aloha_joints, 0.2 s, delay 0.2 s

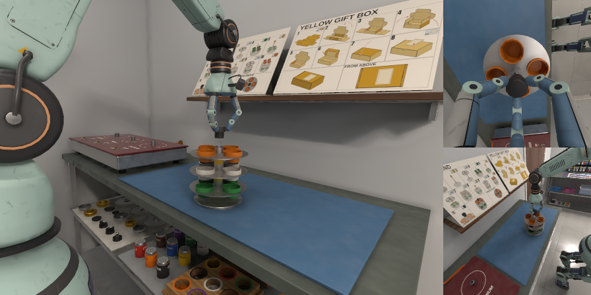R joints -5 8 101 -1 62 -134, 436 36 236, 0 0 -100, -76 65 0, 33, tips 0 -25 146, 21 12 146, -21 12 146. Torso joints 230. Base. Camera -63 -448 291, 72 68 -17, 69 -72 2
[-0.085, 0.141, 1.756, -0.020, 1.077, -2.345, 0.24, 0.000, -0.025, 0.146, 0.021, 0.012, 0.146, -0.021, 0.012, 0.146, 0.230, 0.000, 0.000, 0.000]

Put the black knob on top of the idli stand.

[-0.093, 0.150, 1.762, -0.036, 1.065, -2.329, 0.13, 0.000, -0.015, 0.143, 0.007, 0.005, 0.140, -0.008, 0.004, 0.140, 0.230, 0.000, 0.000, 0.000]
